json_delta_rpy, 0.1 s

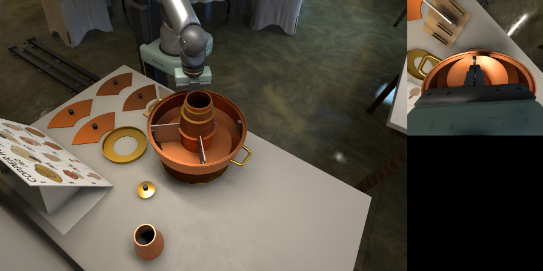R 360 -307 872, 0 1 -100, 72 69 1, 2. Base. Camera 709 -803 1456, -31 53 -79, 82 57 6

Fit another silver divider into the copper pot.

{"arm": {"position": {"x": 0.0, "y": 0.1, "z": -0.4}, "rotation": {"roll": -0.2, "pitch": 0.1, "yaw": 0.0}, "grip": 0.16}}
